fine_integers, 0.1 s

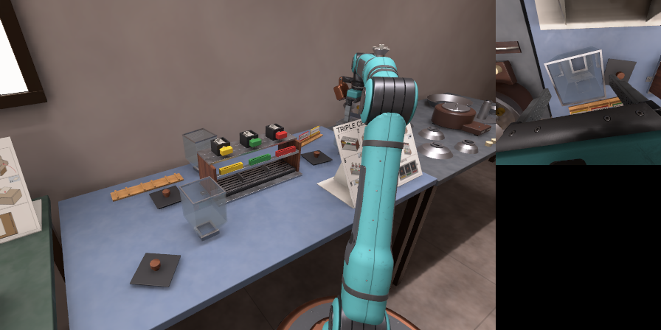R 473 -699 199, 0 0 -100, 5 100 0, 110. Base. Camera -47 526 668, 60 -62 -50, -72 -69 -1
47256,-69943,19862,-861,-31402,-4,11000,0,0,0

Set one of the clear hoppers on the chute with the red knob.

47285,-69900,19595,-862,-31395,29,11000,-8,-13,0
